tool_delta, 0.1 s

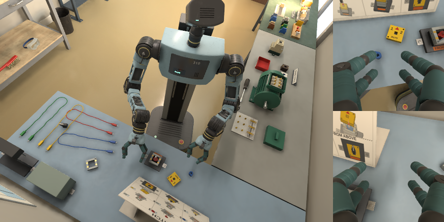R -72 992 323, -15 68 -71, -98 -1 20, 72, tips 19 -44 131, 19 44 131, -19 44 131, -19 -44 131. L 251 995 332, -36 78 -51, -82 0 58, 39, tips 19 28 131, 19 -27 131, -19 -27 131, -19 27 131. Base. Camera 1119, 9 85 52, 99 -10 0

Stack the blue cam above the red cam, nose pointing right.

R513565515513499488501t500500500i500500500m500500500 L506491510516498480501i500500500m500500500r500500500
